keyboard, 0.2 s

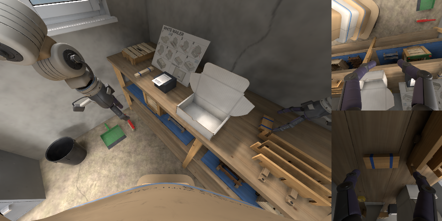R 547 453 290, -30 93 20, -65 -5 -76, 126, tips 0 -72 146, 0 71 147. L -170 351 267, 24 96 17, -57 0 82, 50, tips 0 33 146, 0 -33 146. Base. Head 0 52. Camera 532, 0 79 61, 100 0 0

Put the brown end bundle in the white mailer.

R> d9 f7 w5 q2 l2 x1 L> x1
